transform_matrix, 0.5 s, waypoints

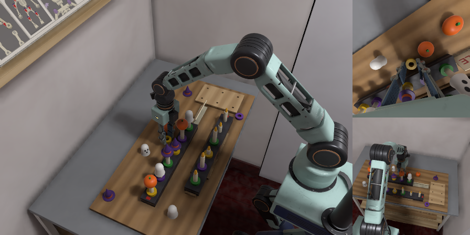R 572 57 51, 0 0 -100, -13 -99 0, 32. Base. Camera 90 715 1035, 38 -57 -73, -84 -54 -1
matrix: 0.991 -0.131 0.003 0.572 -0.131 -0.991 0.004 0.057 0.002 -0.004 -1.000 0.051; gripper: 0.032
base: 0.000 0.000 0.000

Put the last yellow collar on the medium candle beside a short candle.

matrix: 0.983 -0.183 0.003 0.553 -0.183 -0.983 0.003 0.034 0.002 -0.003 -1.000 0.193; gripper: 0.027
